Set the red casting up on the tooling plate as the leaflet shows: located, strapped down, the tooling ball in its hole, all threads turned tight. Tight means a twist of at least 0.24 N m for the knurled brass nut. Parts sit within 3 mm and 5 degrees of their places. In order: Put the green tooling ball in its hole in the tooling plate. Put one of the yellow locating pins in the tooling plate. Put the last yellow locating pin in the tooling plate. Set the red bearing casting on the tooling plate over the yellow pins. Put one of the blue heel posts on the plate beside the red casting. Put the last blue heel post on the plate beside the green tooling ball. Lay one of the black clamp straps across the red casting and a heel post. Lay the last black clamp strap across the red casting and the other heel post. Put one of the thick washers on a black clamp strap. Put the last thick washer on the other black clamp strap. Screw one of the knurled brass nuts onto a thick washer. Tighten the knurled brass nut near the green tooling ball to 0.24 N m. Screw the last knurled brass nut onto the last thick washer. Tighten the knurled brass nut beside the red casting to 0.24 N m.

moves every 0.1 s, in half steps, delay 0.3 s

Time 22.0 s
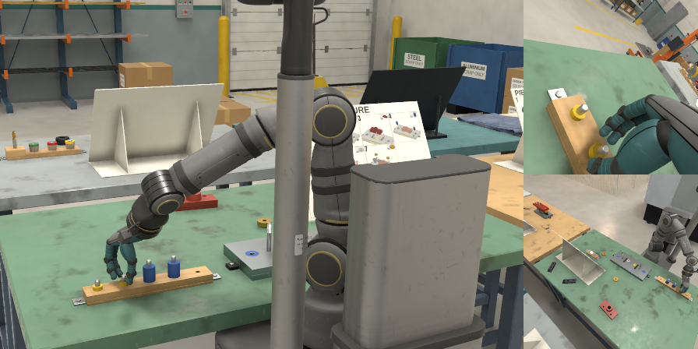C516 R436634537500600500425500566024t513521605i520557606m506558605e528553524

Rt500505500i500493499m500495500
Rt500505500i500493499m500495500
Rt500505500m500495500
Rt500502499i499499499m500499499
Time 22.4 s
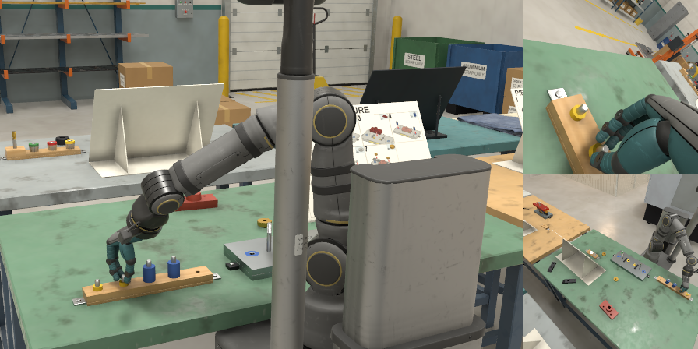C516 R436634537500600500425500566010t513528605i520548606m506551605e528553524

Rt500506497i499499499m499498498
R502500504t501509497i499498499m499496498
hold
R502494504t500507498
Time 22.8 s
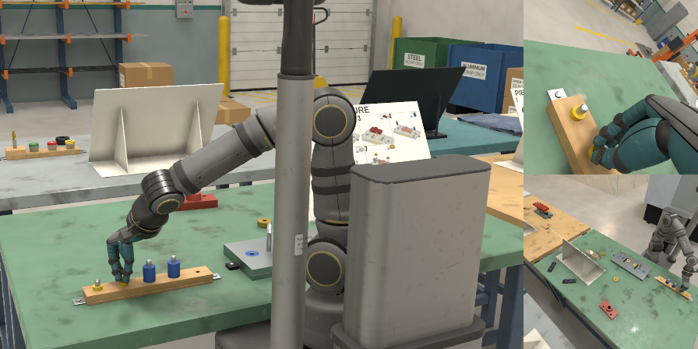C516 R436634537500600500425500566003t513530605i520543605m506548606e528553524

R501490502i499497499m500495498
R501482502t500507498m500494497
R501476502
R501470502
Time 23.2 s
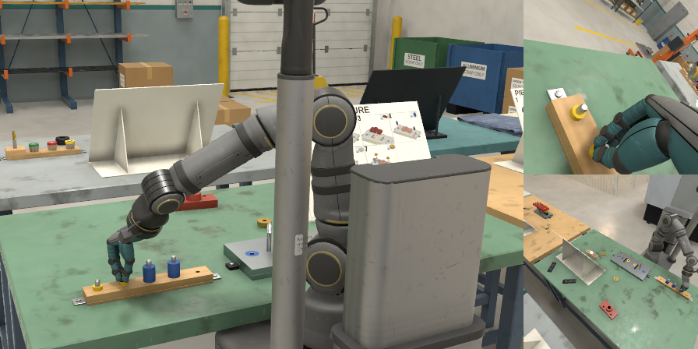C516 R436634537500600500425500566001t513532604i520543605m505548606e528553524

R501470502
R501474502
hold
R501492502
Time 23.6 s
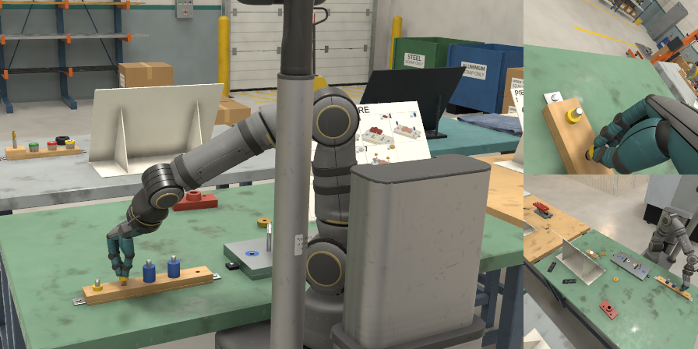C516 R436631538500600500425500566001t513532604i520542605m505548605e529552523

hold
hold
hold
R508482514500508500500
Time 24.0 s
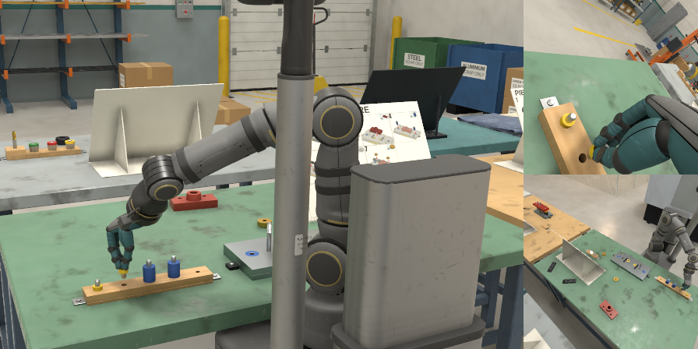C516 R436628538500600500425500566001t513532604i520542605m505548605e531552523

R517466530500518500500t499507497
R537458562500538500500
R557464589502558499500
R577476609502574499500
R587484613502582499500
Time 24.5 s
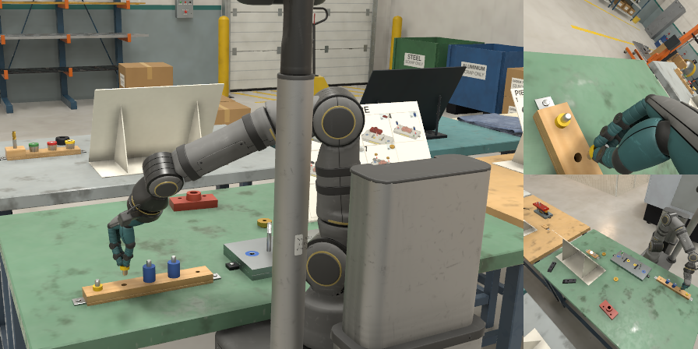C516 R436626539500600500427500569001t513532604i520542605m505548605e532552522

R593492613502586499500
R597496606502588499500
R603500600501588497500
R606500592501588497500
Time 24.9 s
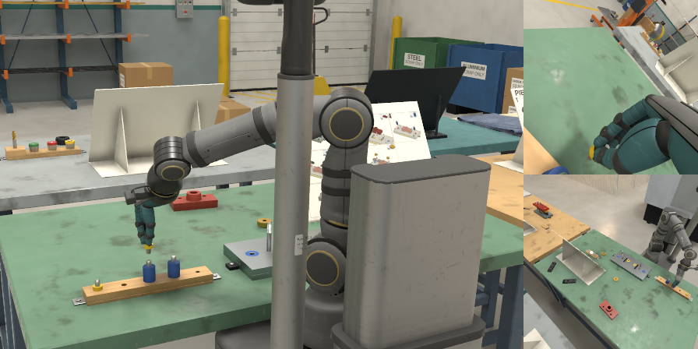C516 R447621554500600500456499590001t513532604i520542605m505548605e536552521

R612502585503588497500t499507498i500499500
R615502577503588497500
R621502570503588497500
R624500562501588497500
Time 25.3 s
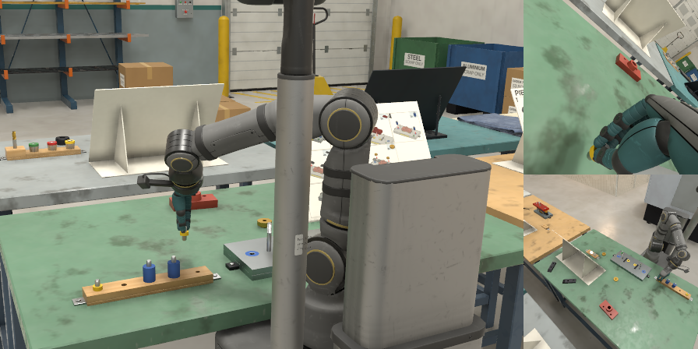C516 R463620571500600500504500600001t513532604i520542605m505548605e536553520

R627500555501588497500
R631502547501588497500
R634502539500588496500
R640504532500588496500
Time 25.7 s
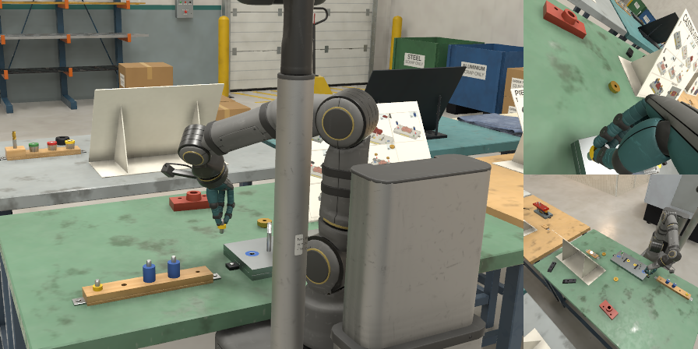C516 R482621582502600501550498586001t513532604i520542605m505548605e536552520

R644504526500588496500
R647508518501588497500
R642516512499584498500
R630524504499574498500
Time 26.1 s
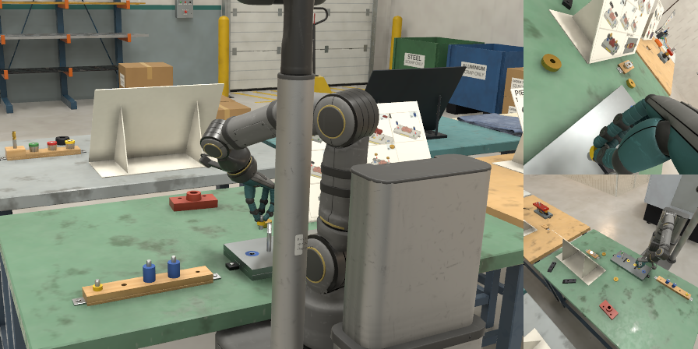C516 R503621589503600500585498552001t513532604i520542605m505548605e535552521

R596536501498554496500
R558540499498532496500
R524532501
R509518501
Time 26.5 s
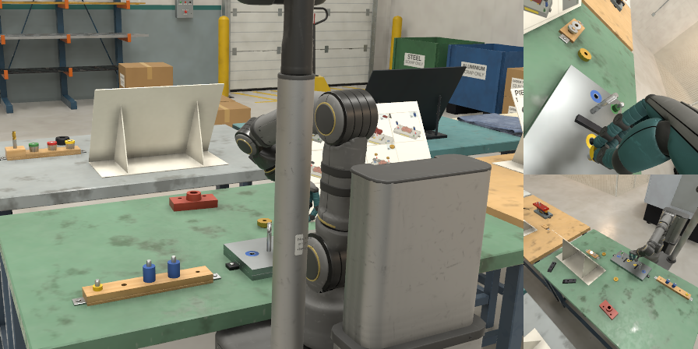C516 R526623591503600498600497508001t513532604i520542605m505548605e535552523

hold
hold
hold
R501502502503500497500
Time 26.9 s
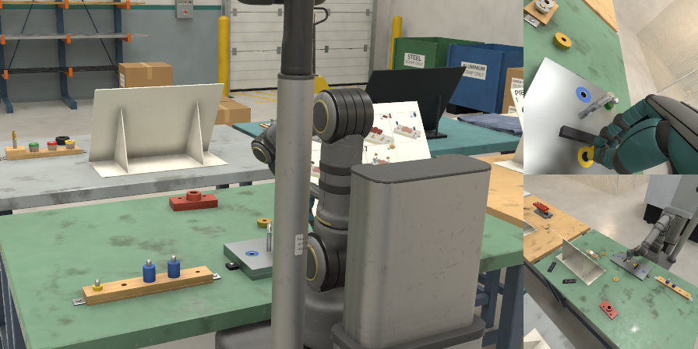C516 R533628591504600497600496494001t513532604i520542605m505548605e534552525

R501506502504500494500
R501508502
R501508502
R501510502
